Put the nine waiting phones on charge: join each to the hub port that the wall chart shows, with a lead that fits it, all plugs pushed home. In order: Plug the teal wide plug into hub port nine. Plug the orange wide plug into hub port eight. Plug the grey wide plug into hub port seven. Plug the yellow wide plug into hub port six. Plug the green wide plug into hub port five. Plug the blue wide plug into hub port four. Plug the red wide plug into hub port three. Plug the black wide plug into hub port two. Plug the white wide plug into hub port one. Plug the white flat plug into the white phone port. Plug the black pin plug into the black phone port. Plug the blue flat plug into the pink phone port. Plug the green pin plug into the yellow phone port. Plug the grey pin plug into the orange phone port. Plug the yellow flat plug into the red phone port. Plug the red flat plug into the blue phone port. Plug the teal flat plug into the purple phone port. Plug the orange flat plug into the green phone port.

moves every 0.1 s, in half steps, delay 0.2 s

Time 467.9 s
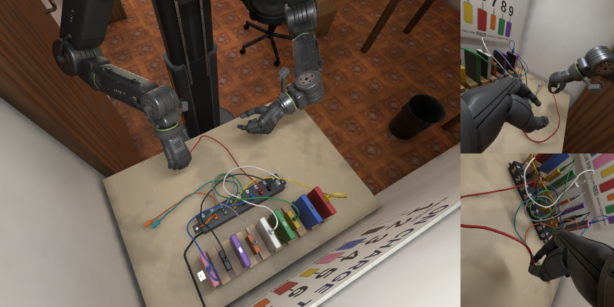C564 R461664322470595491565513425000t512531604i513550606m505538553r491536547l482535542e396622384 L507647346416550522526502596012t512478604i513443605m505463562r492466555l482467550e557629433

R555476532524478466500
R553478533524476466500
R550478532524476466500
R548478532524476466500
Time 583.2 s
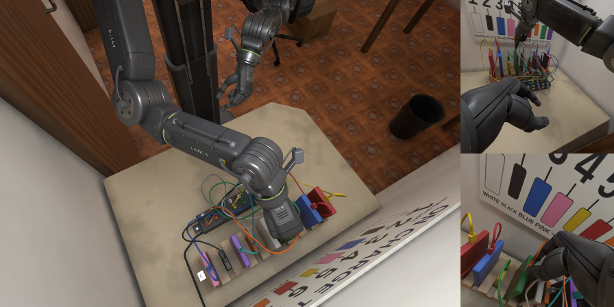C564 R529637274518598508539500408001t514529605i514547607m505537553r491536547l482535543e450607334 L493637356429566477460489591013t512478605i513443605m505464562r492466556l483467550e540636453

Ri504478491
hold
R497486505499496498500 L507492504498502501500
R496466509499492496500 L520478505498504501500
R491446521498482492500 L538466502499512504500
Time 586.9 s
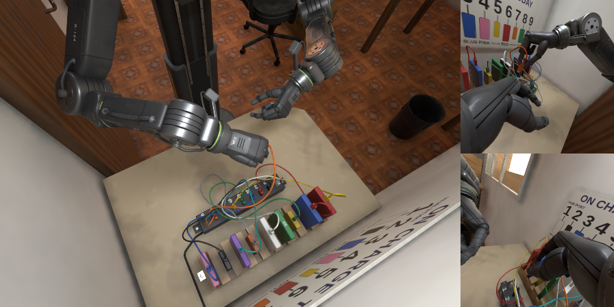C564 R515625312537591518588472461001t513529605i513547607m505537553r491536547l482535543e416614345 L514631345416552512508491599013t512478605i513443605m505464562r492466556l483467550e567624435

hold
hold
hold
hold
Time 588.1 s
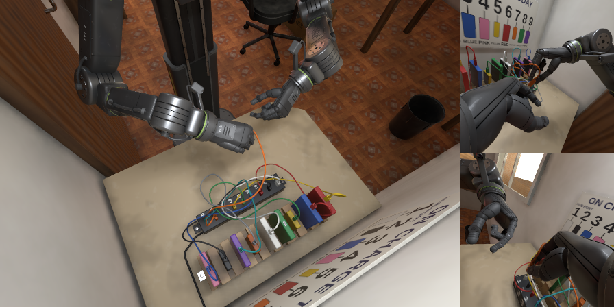C564 R507631324538590519589469467001t512529605i513547607m505537553r491536547l482535543e412624362 L514630345416552512508491599013t512478605i513443605m505464562r492466556l483467550e567624435

R449554579499492498500 L490518501499506502500
R456550566499494498500e455488569 L479536500499512504500
R465544551 L465560500498520507500
R474538541 L452572499498524509500
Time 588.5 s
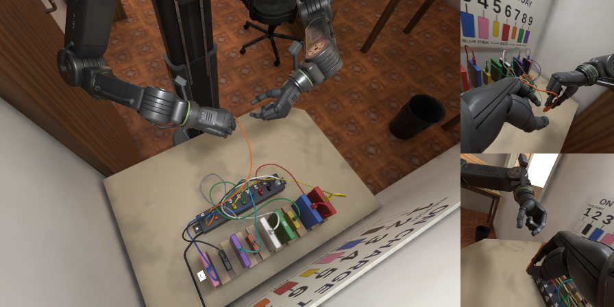C564 R497640339539590521590467472001t512529605i513547607m505537553r491536547l482535543e399623376 L514631345415551513509491599013t512478605i513443605m505464562r492466556l482467550e566624435

R484524525 L448574500498524509500
L449566504498520507500
L456550506497514505500
L463536508499508502500
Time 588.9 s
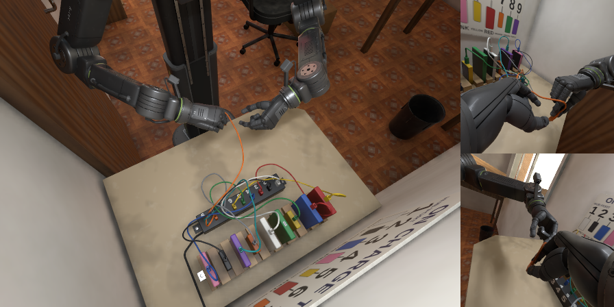C564 R493647347539590521591467474001t512529605i513547607m505537553r491536547l482535543e395621385 L507642345415548523522492597013t512478605i513443605m505464562r492466556l482467550e560626431

L477520506
R501498502500498500500
L497502505
hold
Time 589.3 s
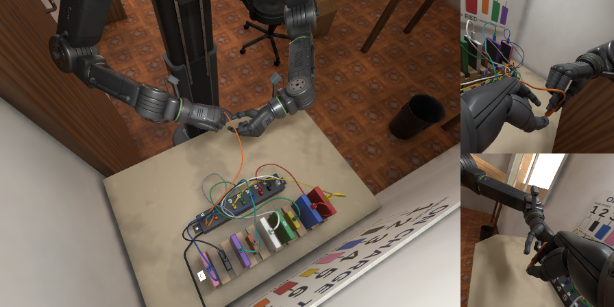C564 R492648347539590521591467474001t512529605i513547607m505537553r491536547l482535543e394621385 L500649346416546529529494596013t512478605i513443605m505464562r492466556l482467550e556628429

hold
hold
hold
hold
hold
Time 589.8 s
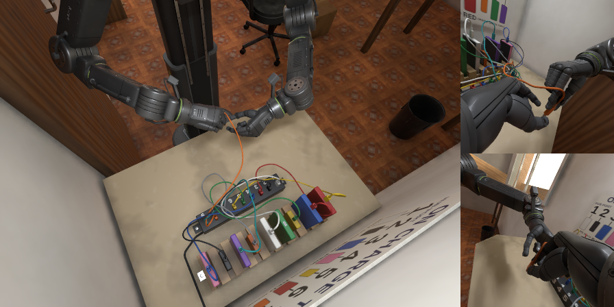C564 R492648347539590522591467475001t512529605i513547607m505537553r491536547l482535543e394621385 L500650346416546528529493596013t512478605i513443605m505464562r492466556l483467550e555628429

hold
L489504505496494499500t500499500i500501500
L477508508492488500500
L472512512491486498500
L474510511494488500500i500501500
L484506509
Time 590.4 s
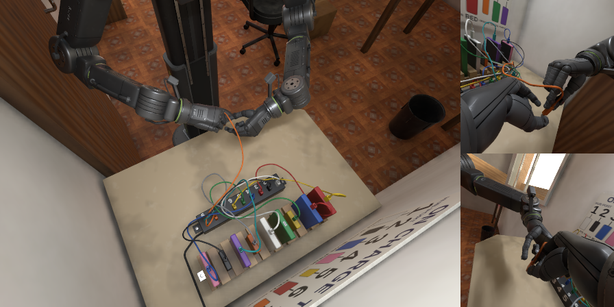C564 R492648347539590522591467475001t512529605i513547607m505537553r491536547l482535543e394621385 L498651346415547524525496597012t512478605i513443606m505464562r492466556l483467550e554629431

L491504505
hold
Lt500497500i500504500
Lt500494500i500506500
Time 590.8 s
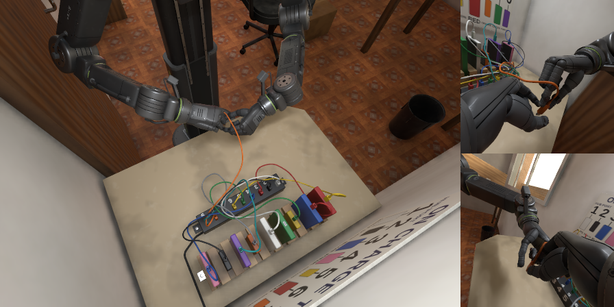C564 R492648347539590522591467475001t512529605i513547607m505537553r491536547l482535543e394621385 L495652347414547520521498598011t512477605i513444606m505464562r492466556l482467550e552631434

Li500506500
Lt500494500i501506500
Lt500495500i501506500
Lt500495500i501506500
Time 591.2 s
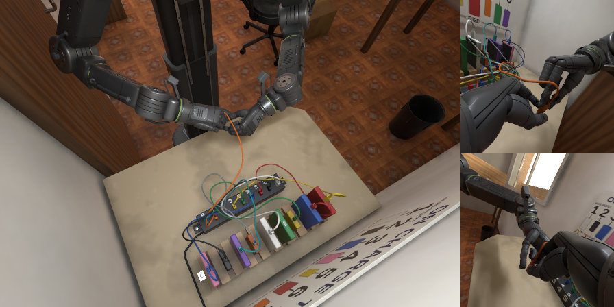C564 R492648347539590522591467475001t512529605i513547607m505537553r491536547l482535543e394621385 L495652347414547520521498598003t513472605i513450606m505464562r492466556l482467550e552631434

L501498502
Lt501495498i501506498r500500499
Lt501491496i501509496m500500498r500500497l500500498
Lm500500497
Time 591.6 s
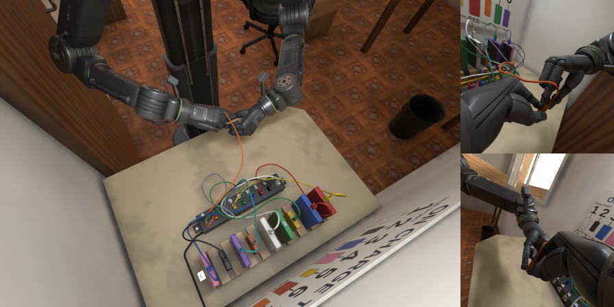C564 R492648347539590522591467475001t512529605i513547607m505537553r491536547l482535543e394621385 L495652347414547520521497598000t513470605i514453607m505464562r492466556l482467550e552631434

Lt501490497i502510497l500500498
Lm500500497r500500498l500500498
Lr500500498
hold
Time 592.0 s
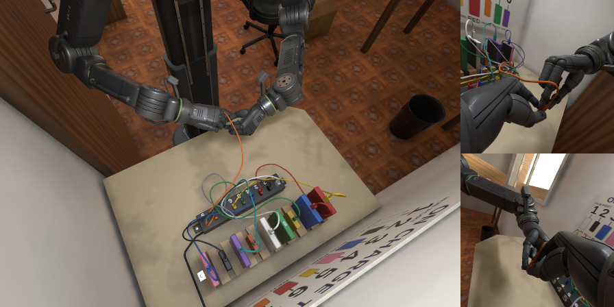C564 R492648347539590522591467475001t512529605i513547607m505537553r491536547l482535543e394621385 L495652347414547520521497598000t513469604i514454606m505464559r492466553l482467548e552631434

Li501511496m500500497r499500498l500500498
Rt502518493i504481492l500500501
Rt501509496i502491496m500500504r500500501
Rt500499499i500503499m500500506r500499504l501499504 Lm500499499r500499498l500499499
Rt500495500i499508499m500499507r500498505l501498506
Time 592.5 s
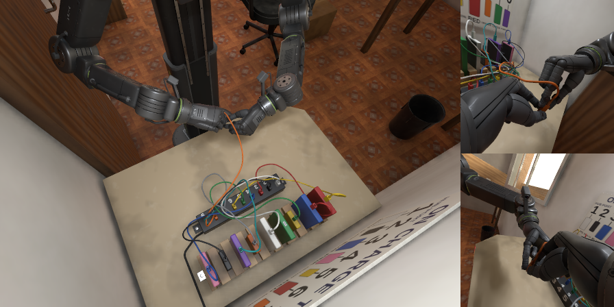C564 R492648347539590522591467475001t512528605i513547606m505537553r491536547l482535543e394621385 L495652347414547520521497598000t513469605i514454606m505464556r492466550l482467545e552631434

Rt500495500i499508499m500500503
Ri499507499m500500502r500500502
Ri500502500m500500502r500500502
Rl500500501
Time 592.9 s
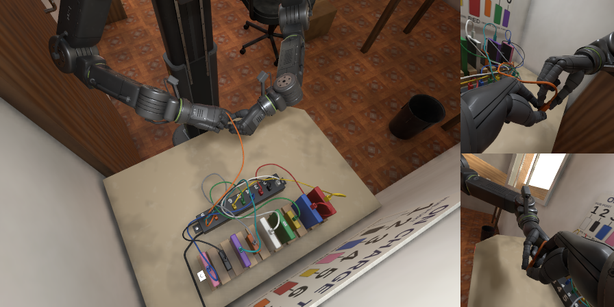C564 R492648347539590522591467475008t512525605i513553605m506537560r491534552l482533548e394621385 L495652347414547520521498598000t513469605i514454606m505463555r492465549l482466544e552631434

R501498504499500502500
R500498506493498506500t500501500m500500501r500500501
R500498506491498507500
R500498506
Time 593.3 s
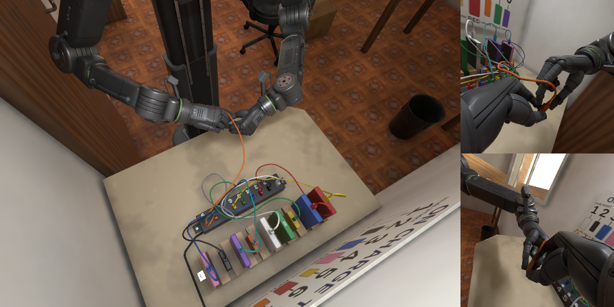C564 R492648347539590522591467475011t512523604i513556605m506537562r491534554l482533550e394621385 L495652347414547520521497598000t513469605i514454606m505463555r492465549l482466544e552631434

Rr500499501
R499500504498500501500
hold
hold
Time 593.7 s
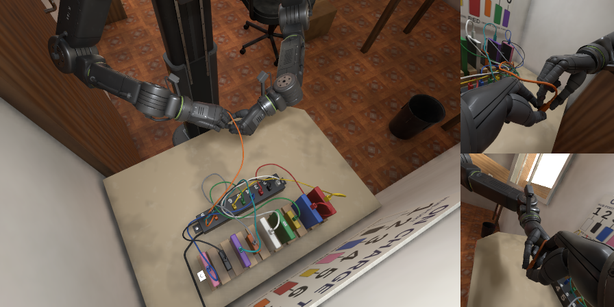C564 R492648347536591519592469476010t512524604i513555605m506537562r492534555l482533550e394621385 L495652347414547520521498598000t513469605i514454606m505463555r492465549l482466544e552631434

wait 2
R501498504
R503498503t500503500i500498500
Rt500505500i500495500
hold
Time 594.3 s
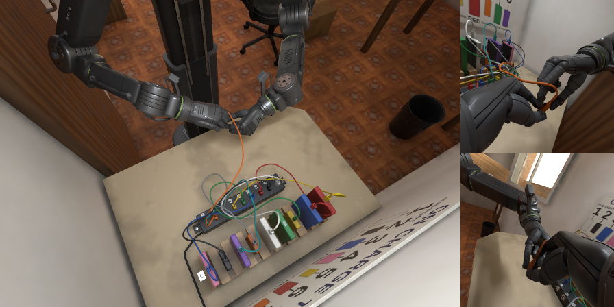C564 R492648347536592518592469477010t512524604i513555605m506537562r492534555l482533550e394621385 L495652347414547520521498598000t512469605i514454606m505463555r492465549l482466544e552631434

R501500504t500505500i500495500
Rt500505500i501495500
Rt500501500i500498500
Rt501508497i502491497m500500499r500500499
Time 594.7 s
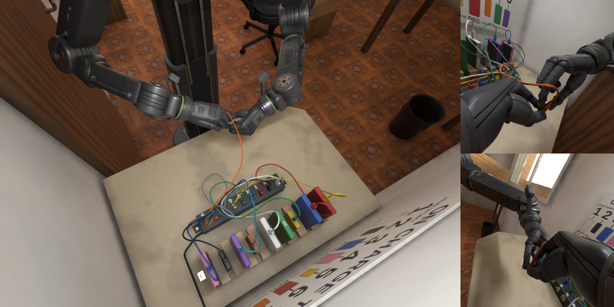C564 R492648347536592518592469477003t513528605i513551606m506537562r492534555l482533550e394621385 L495652347414547520521498598000t512469605i514454606m505463555r492465549l482466544e552631434

Rt501516495i502485495m500500497r500500497l500500498
Rt502519493i503482493l501500498
Rm500500497
Rm500500497r500500498l501501498
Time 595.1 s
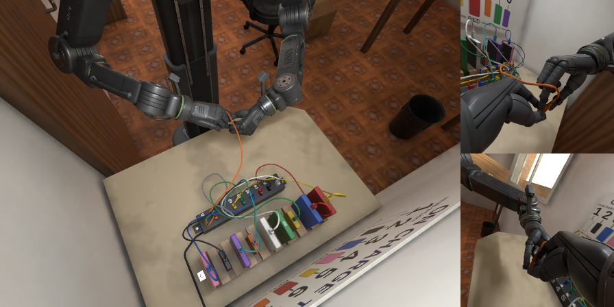C564 R492648347536592518592469477001t513529605i513549606m506537561r492534554l482533549e394621385 L495652347414547520521498598000t512469605i514454606m505463555r492465549l482466544e552631434

Rr500500498
Rm500500497r500500498l500500498
hold
Rm500500498r500500498l500500498
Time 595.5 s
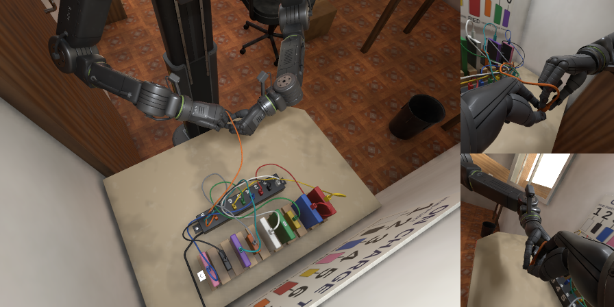C564 R492648347536592518592469477000t513530605i513549606m506537557r492534552l483533547e394621385 L495652347414547520521498598000t512469605i514454606m505463555r492465549l482466544e552631434

Rm500500498r500500498 Lt501495499i501505499
Lt500499500i500501500
Lt500501500i500499500
Rm500501498r500501499l500501499 Lt500502500i500499500
